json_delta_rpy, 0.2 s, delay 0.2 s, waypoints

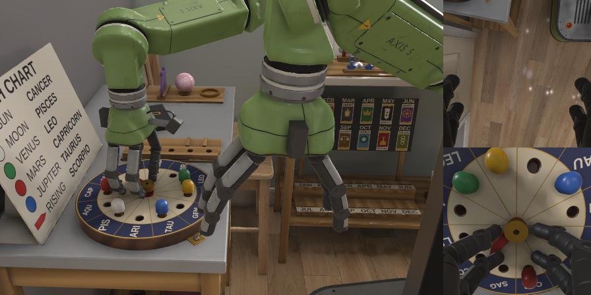R 622 26 45, 0 0 -100, 39 92 0, 33, tips 18 -24 147, 18 25 147, -18 24 146, -18 -24 146. L 453 312 171, 5 -6 -100, -100 2 -6, 126, tips 18 74 147, 18 -74 147, -18 -74 147, -18 74 147. Camera 563 709 474, -12 -87 -47, -99 13 0

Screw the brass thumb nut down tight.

{"right": {"position": {"x": -0.9, "y": 16.5, "z": -0.4}, "rotation": {"roll": 0.0, "pitch": 0.1, "yaw": 54.1}, "grip": 0.27, "index": {"index_x": 0.0, "index_y": 0.1, "index_z": -0.1}, "middle": {"middle_x": 0.0, "middle_y": 0.1, "middle_z": 0.0}, "ring": {"ring_x": 0.0, "ring_y": 0.6, "ring_z": -0.1}}, "left": {"position": {"x": -0.3, "y": -0.4, "z": 0.2}}}
